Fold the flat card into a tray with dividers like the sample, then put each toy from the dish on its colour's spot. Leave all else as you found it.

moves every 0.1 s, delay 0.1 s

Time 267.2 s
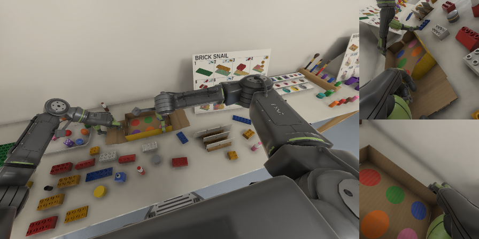C551 R477622349500600496475503597096t515463606i521630607m504630608r487631605l469624585e560561329 L416626333507600503404508472030t516485608i516423608m506457574r490460566l479461559e386591256 E485551

Rt503507505
Ri502493505 L509499502t499493495
L510495502
Rt504507505i502493504 L511490502
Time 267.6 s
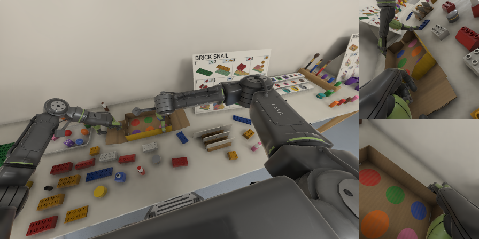C551 R478622349500600496475503597096t515463606i521630607m504630608r487631605l469624585e560561329 L416626333507600503404508472029t516484607i516423608m506457574r490460566l479461559e386591257 E485551

L513488503
L512489503
Ri501493504 L499492499t500499498
L486498496t500501499
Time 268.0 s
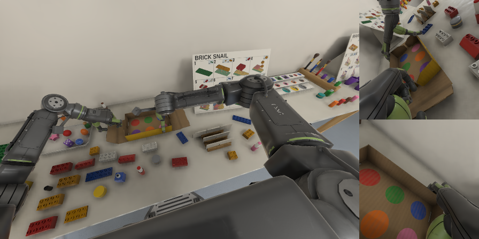C551 R477622349499600496475503597096t516463605i522630607m504630608r487631605l469624585e560561329 L418621334508600503404508473023t516478604i516423608m506457574r490460566l479461559e385590258 E485551

Rt502508506 L486511496t500503500
L495523499t500505502
Ri500494504 L500521501t500506502
Rt502508506 L502513501
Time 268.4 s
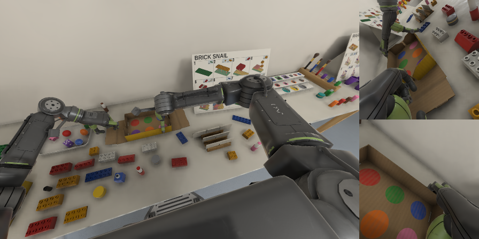C551 R477622349500600496475504597096t516463606i522629607m504630608r487631605l469624585e559561329 L413625332508600503404509473024t516479605i516423608m506457574r490460566l479461559e385591256 E485551

L508506502t500502501
Ri500494504 L513501504
L513497504
Ri500495505 L511494504
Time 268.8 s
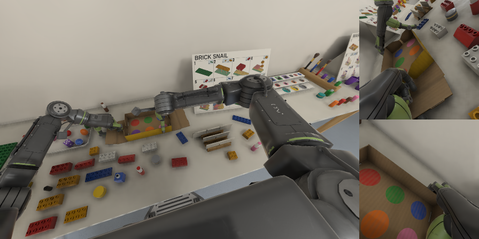C551 R477622349500600496475504597096t515463606i521629607m504630608r487631605l469624585e559561329 L417629333508600503404509473028t516483607i516424608m506457574r490460566l479461559e386593256 E485551

Rt502509507 L510489503i500499500
L509486503i500498500
L509483503t501501500
Ri501493505 L510481503
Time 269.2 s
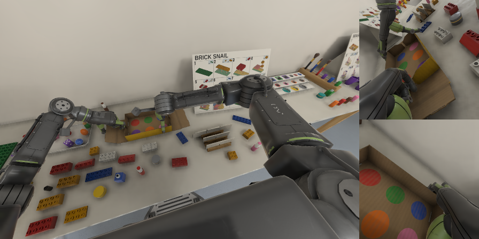C551 R477622349499600496475503597096t515463606i521631607m504630608r487631605l469624585e559561329 L420625334508600503404509473028t516483607i516424607m506457574r490460566l479461559e387592258 E485551

Ri501492505 L514479505
L519478506
Rt503509506 L524479507t500499499
L527483508
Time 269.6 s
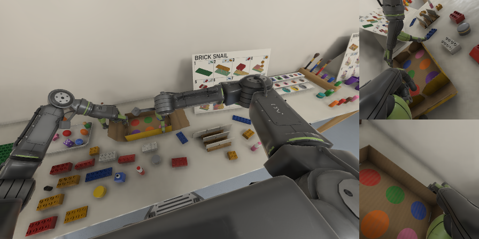C551 R477622349499600496475503597096t515463606i521630607m504630608r487631605l469624585e559561329 L426616336508600503404509473030t517484607i516423608m506457574r490460566l479461559e388590262 E485551

L530489510t499499499
Ri501492504 L531495510
Rt503509507 L529500509
L524503507
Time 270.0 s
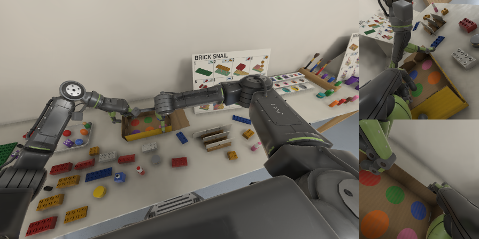C551 R477622349499600496475503597096t515463606i521630607m504630608r487631605l469624585e559561329 L439611340508600503404508473029t516483607i516423608m506457574r490460566l479461559e392589268 E485551

L518504505
L513501504
Rt502509507i500494505 L507485503
L501470501
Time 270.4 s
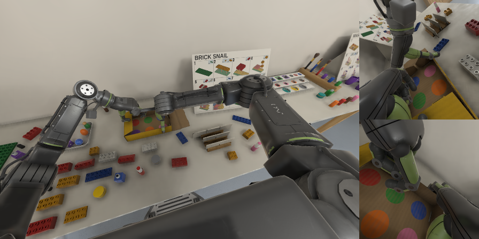C551 R477622349500600496475504597096t515463606i521629607m504630608r487631605l469624585e559561329 L447612342508600502404509473028t516483607i516423608m506457574r490460566l479461559e397590272 E485551

L491471498t500501500
L481480495
L475485493
L473486493e485490491
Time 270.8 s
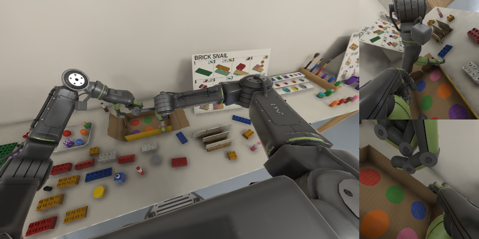C551 R477622349499600496475504597096t516463606i521630607m504630608r487631605l469624585e559561329 L444601341508600503404509473029t516483607i516422608m506457574r490460566l479461559e394586273 E485551

Rt502509506 L467491491
L460496489
Ri500492505 L458501488
L460505489
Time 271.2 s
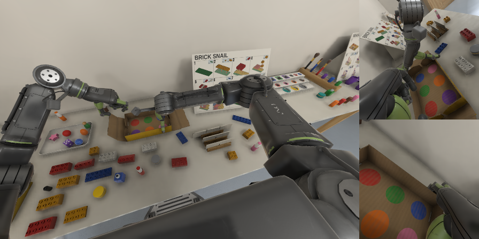C551 R477622349499600496475504597096t515463606i521630607m504630608r487631605l469624585e559561329 L429596337508600503404509473029t516484607i516422608m506457574r490460566l479461559e387582267 E485551

L467505492
Rt502510507 L477504494
L488502497
hold
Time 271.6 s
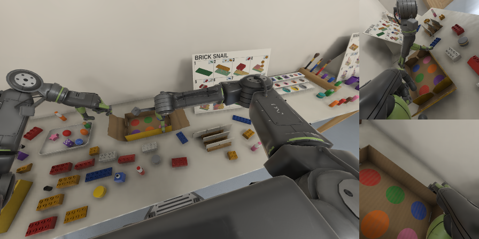C551 R477622349500600496475504597096t515463606i521630607m504630608r487631605l469624585e559561329 L415598333509600503404509473029t516484607i516422608m506457574r490460566l479461559e383582261 E485551

hold
Rt503510507
Ri501493505
Lt501501504i499497506
Lt503509512i498488514
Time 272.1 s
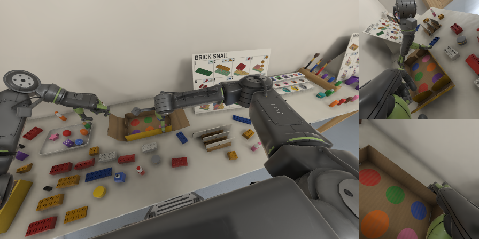C551 R477622349500600496475504597096t515463606i521630607m504630608r487631605l469624585e559561329 L414598333508600503404509473029t516484607i516422608m506457574r490460566l479461559e382581261 E485551

Lt499518517i498479516
Lt498524512i500477509
Lt498519505
hold
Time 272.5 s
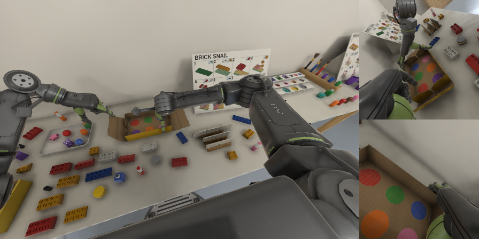C551 R477622349500600496475504597096t515463606i521630607m504630608r487631605l469624585e559561329 L414598333508600503404509473062t515505624i514398624m506457574r490460566l479461559e382581261 E485551

Rt503511508 Lt500505499
L500500500
hold
hold
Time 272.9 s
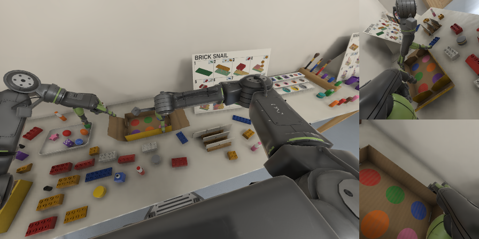C551 R477622349500600496475504597096t515463606i521630607m504630608r487631605l469624585e559561329 L414598332508600503404509473071t515512623i515395624m506457574r490460566l479461559e382581261 E485551

hold
L490500496498500506500t500498501i500502501
Rt504511508 L480501492496500512500
L477502490496500514500
L478504490496500514500t500496501i500503501
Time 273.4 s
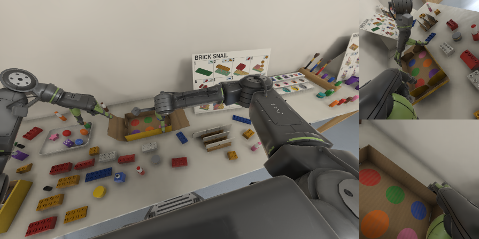C551 R477622349500600496475504597096t515463606i521630607m504630608r487631605l469624585e559561329 L409599330500600500404500473070t515511623i515396624m506457574r490460566l479461559e381579260 E485551

L479509492496500513500t500494502i500505502m500500499
L483516495497500510500t500495501i500504501m500499500
Rt503511507 L491523498498500506500m500500499
L501527501t500493501i500506501m500500498r500500498l500500498
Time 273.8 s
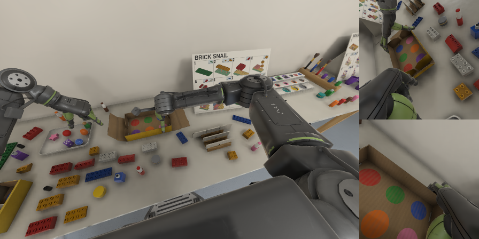C551 R477622349500600496475504597096t516463606i521630607m504630608r487631605l469624585e559561329 L399603327481598495406481473062t515506625i515401626m506456574r490460566l479461559e379577258 E485551

L515518505501500499500t500498500i500503500m500500501r499500500l501500500
Ri500492505 L525506508502500495500i500503500m500500501r500500501l500500501
L529499509502500492500i500501499r500500501
Rt503512508 L530496509503500490500t500496498i500502499
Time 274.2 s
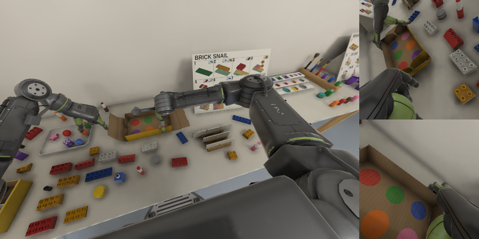C551 R477622349500600496475504597096t515463605i521630607m504630608r487631605l469624585e559561329 L404610328482598495405482473056t515502626i515405626m506456574r490460566l479461559e381581258 E485551

L528496508503500489500t500498499i500503499
L526497508503500489500t500496500i500504500
L525498508503500489500t500495500i500505500
Rt503512509 L525500508503500491500i500504500l501500499e505507502
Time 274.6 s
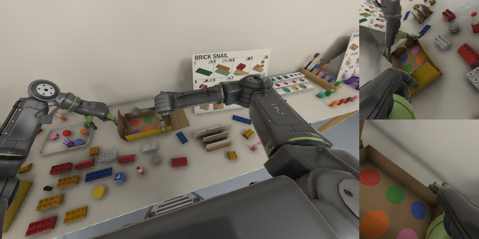C551 R477622349500600496475504597096t515463605i521629607m504630608r487631605l469624585e559561329 L417609332498600500404498473052t515500624i515409625m506456574r490460566l478461560e384585260 E485551

L524503507502500493500t500491500i500507500m500500497r500500497l501500497
L522506506501500495500t500491500i500508500
Rt502512508 L519509506501500496500t500487500i500510500m500500497r500500497l501500497
Ri501493505 L517512505501500497500m500500497r500500497l501500497
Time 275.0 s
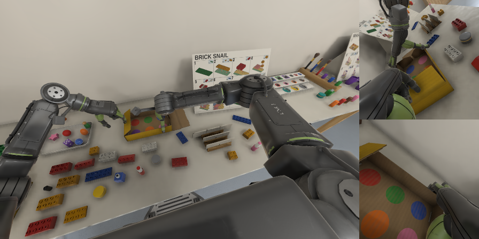C551 R477622349500600496475504597096t515463606i521630607m504630608r487631605l469624585e559561329 L428610335509600503404510473037t515491625i515422625m506456572r490460564l479461558e387588262 E485551

L512514504t500489499i500505499m500500497r500500497
L508515503t499500500i499495501m500500504r500500504l500500504
L505514502i499494501r500500503l500501503
L503513501t500501500i500498501r500500504l499500504
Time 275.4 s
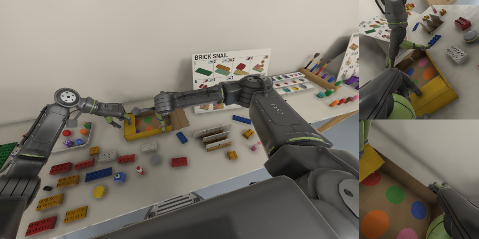C551 R477622349500600496475504597096t515463606i521630607m504630608r487631605l469624585e559561329 L433615336512599504405513473022t515479624i515429625m506456570r490460562l479461556e389592262 E485551

L502509501t500499500i500501500
L502506501t500499500i500501500
L502504501t500495499i500505499m500500499
Lt501493499i501507499m500500497r500500498l501500497
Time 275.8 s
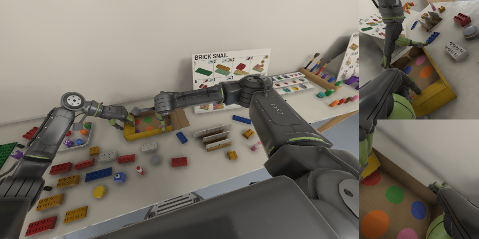C551 R477622349500600496475504597096t515463606i521630607m504630608r487631605l469624585e559561329 L435619337512599504405512473025t515481624i515425626m506456574r490460566l478461560e390593262 E485551

Rt503513509 L501501501500500499500i501507499r500500497
Ri500492505 L500500501501500498500t500495499i500506499m500500497
L499500500501500497500t500496500i500506499m500500497r500500497l500500498
L497500499501500496500m500500497l500499498
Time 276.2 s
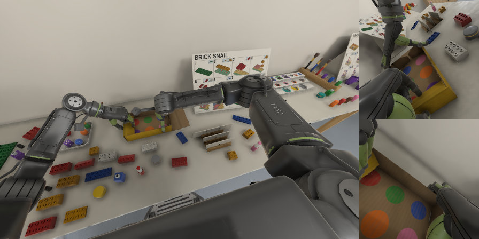C551 R477622349500600496475504597096t515463606i521630607m504630608r487631605l469624585e559561329 L435620337513599504405514473017t516475623i516430625m506456571r491460563l479461557e391594262 E485551

L496500500501500496500t500496500m500500497r500499498
L496500500501500496500t500496499i501505499l500499499
L496500499501500496500i501506499r499499499
L497500499501500496500r499499499l500500499
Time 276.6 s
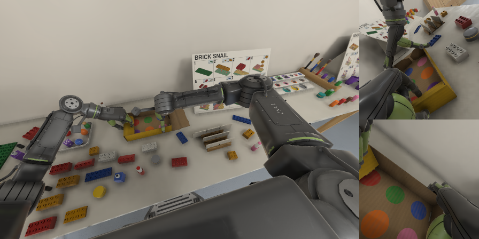C551 R477622349500600496475504597096t515463606i521630607m504630608r487631605l469624585e559561329 L434620337519598506406520473013t515472623i515432625m506456568r491460561l479460555e390595260 E485551

L497500500501500496500t500498500
L496500500501500496500
L496500499501500497500
L496500499t500499500i500506499
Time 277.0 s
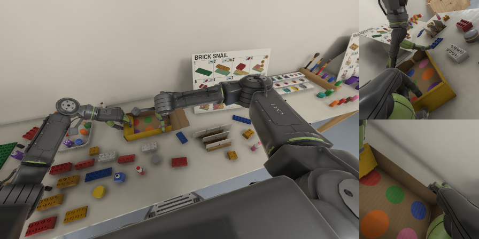C551 R477622349499600496475504597096t515463606i521630607m504630608r487631605l469624585e559561329 L433620336526596508407527474010t516469623i516433625m506456567r490459560l478460554e390596258 E485551

Lt500499500
Lt500499500
Lt500498500i501508499
Lt500497499i501509498m500499499r500499499l500499499
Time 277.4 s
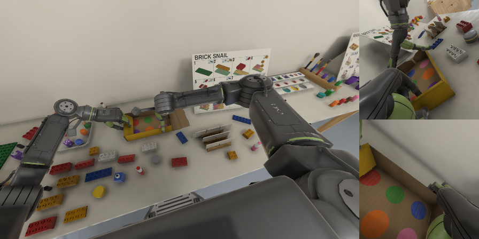C551 R477622349499600496475504597096t515463606i521630607m504630608r487631605l469624585e559561329 L432620336527596508408528474009t516468623i515432625m506456567r490459560l478460554e390596258 E485551

R500500500500500500500 Lt500496499i501510498m500499498r500499498
Ri499493505 Lt500495499i501511497m500499498r500499498l500499498
L500499500m500499498r500499498
Rt500509506i499495503 Lt500495499i501508498m500500498r500499498l500499498
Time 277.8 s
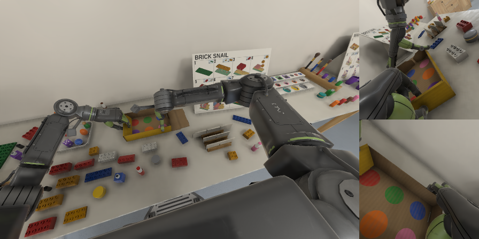C551 R477621349500600493475506597096t517466608i522628608m504630608r487631605l469624585e559560328 L432620336527596508408528474004t516465622i515437624m506456565r490458558l478459553e390596257 E485551

Li501508498m500500498r500499498
R502506499503500500500i499495503 Lt500495499
R503514497505501500500t500508505i499496502 L500500499t500494499
R505520496507501500500 L499500499
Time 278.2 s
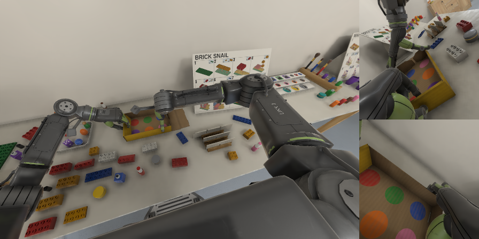C551 R477621349500600495474504597096t516465607i521628608m504630608r487631605l469624585e559560329 L432620336527596508408528474002t516464623i516439624m507455563r490457556l478458551e390596257 E485551

R505519496t500510507i499496502 L499500499t501494498i501507498
Rt500510507i499496503 Li501508498
Li501509498
R505519498 Lt501496499
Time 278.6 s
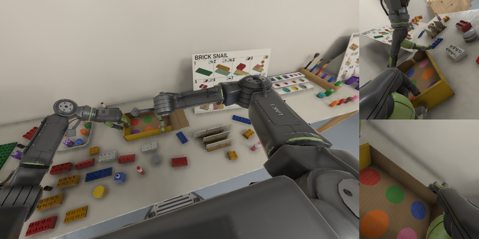C551 R477622349499600497475502597096t515463606i521630607m504630608r487631605l469624585e559561329 L432620336527596508408528474001t515462622i515438624m507455563r490457556l478458551e390596257 E485551

L501501500
L501504500t501497499i501508498
L500508500i501507498
Rt500510507i499494504 L500511500
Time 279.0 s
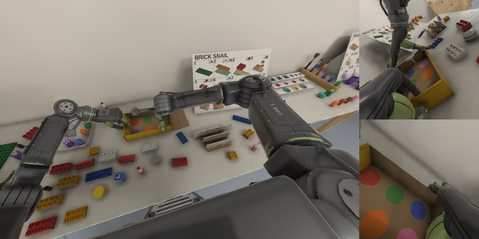C551 R477622349500600497475503597096t515463606i521630607m504630608r487631605l469624585e559561329 L432620336527596508408528474001t515463622i515439625m507455563r490457556l478458551e390596257 E485551

L501514500t501498500
L501514500499500502500
L500513500498500503500t500498500
L500513500498500504500
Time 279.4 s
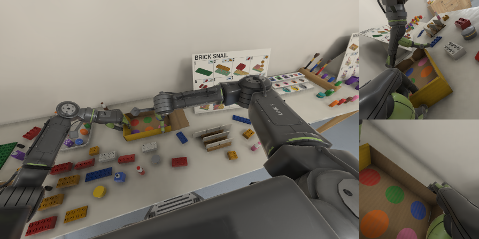C551 R477622349500600497475503597096t515464606i521630607m504630608r487631605l469624585e559561329 L432623336527596509408528474002t516463623i515437625m507455562r490457556l478458551e390597257 E485551

L500513500498500505500m500500501
L500513500497500505500
hold
hold
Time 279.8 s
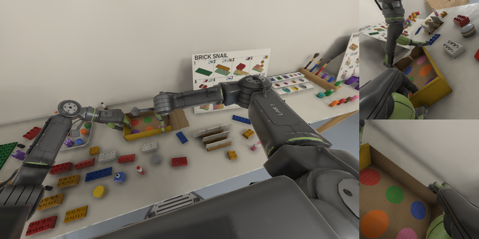C551 R477622349500600497475503597096t515464606i521630607m504630608r487631605l469624585e558561330 L432623337522597508406523474003t516464623i515436625m507455560r490457556l478458551e390597259 E485551

R504519499506500500500 L500515500498500503500
L500517500498500504500
Rt499510507i499494504 L500518500497500504500
R504519499
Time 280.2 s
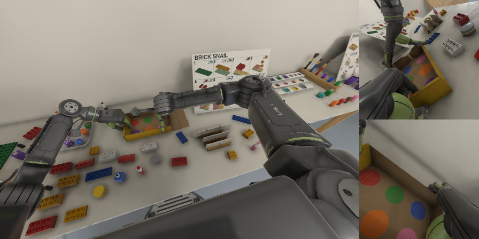C551 R477622349500600497475503597096t515464606i521630607m504630608r487631605l469624585e558561330 L432623337520598508406522474003t516464623i515437625m507455560r490457556l478458551e390596259 E485551

L500517499497500503500
hold
L499517499
hold
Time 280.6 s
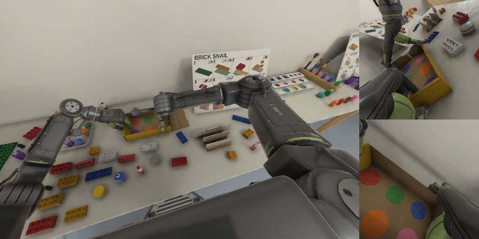C551 R476622349500600497475503597096t515463606i520630607m504630608r487631605l469624585e558562330 L432623337518598507406519474003t516464623i515437625m507455559r490457556l478458551e390596259 E485551

Ri500493504
hold
L499518500
L499520500497500502500
Ri500494504 L499522500497500503500
L499522500496500504500
L499522499496500504500
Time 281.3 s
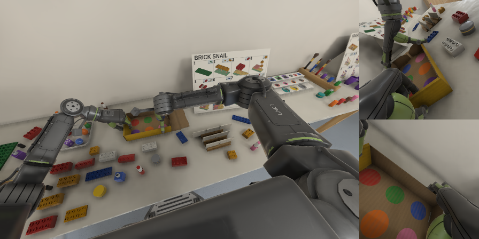C551 R476622349500600497476503597096t515463606i521629607m504630608r487631605l469624585e558562330 L432623337517598508405518474003t516464623i515437625m507455559r490457556l478458551e390596260 E485551

Ri501494504 L499522499496500503500
hold
hold
L498523499496500503500
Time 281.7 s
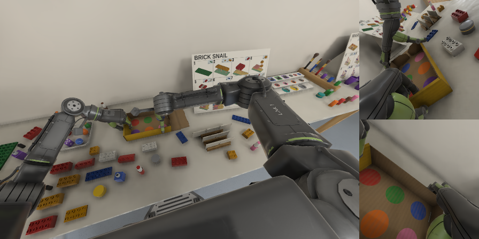C551 R476622349500600497476503597096t515463606i521629607m504630608r487631605l469624585e558562330 L432623337515599507405516474004t516465623i515437625m507455558r490457556l478458551e390596261 E485551

Rt498511507 L499524499
Ri501495504 L499524499496500504500
L499524499496500504500
L498524499
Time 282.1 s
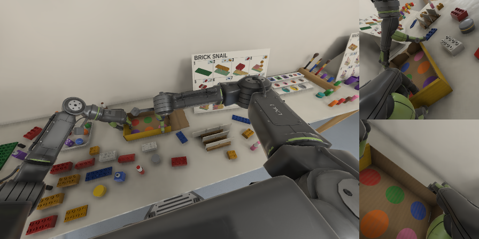C551 R476622349500600497476503597096t515463606i521630607m504630608r487631605l469624585e558562330 L432624338512599507405514473004t516465623i515437625m507455558r490457556l478458551e390595261 E485551

hold
hold
L497511498497500497500t500490497i502513496m500500506
L496499498498500492500t501484494i503520493
L496493499500500490500t502483494m500500504
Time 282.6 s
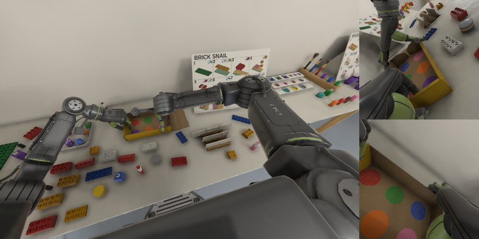C551 R476622349499600497476503597096t515463606i521630607m504630608r487631605l469624585e558562330 L432623337514599506405515473004t516465623i515437625m507455559r490457556l478458551e390595261 E485551

L496490499502500490500t502484494i504521492
L497490500502500493500
Rt500512508 L499492502t501484494i503520493
hold
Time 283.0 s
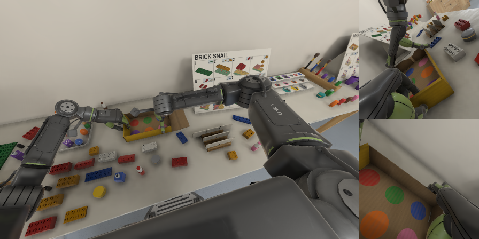C551 R477622348500600497475503597096t514463605i522630607m504630608r487631605l469624585e559561329 L432621336526596507407527474000t516463623i516440625m507455563r490457556l478458551e390597258 E485551

R505519501t501512508i500494503 Lt501484494i503518493
Lt501482493i503518493
Ri500495503
hold
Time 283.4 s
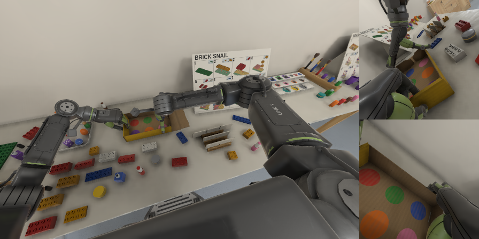C551 R477622348500600497475503597096t514463605i521629607m504630608r487631605l469624585e559561329 L432621336527596507407527474000t516463623i516442625m507455563r490457556l478458551e390597258 E485551

Rt501512509
Lt501481493
Rt501513509 L500497501
L500498501t501484494i502513495
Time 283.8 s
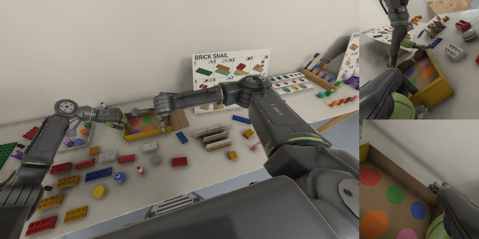C551 R477622348500600497475503597096t515463606i521629607m504630608r487631605l469624585e559561329 L432621336527596507407528474000t516462623i516445624m507455563r490457556l478458551e390597258 E485551

L500502501t501486495i502512496
Rt501513509 L501506501t501487495i502511496
L501508501i502510496
Ri501496503 L501510500t501489496
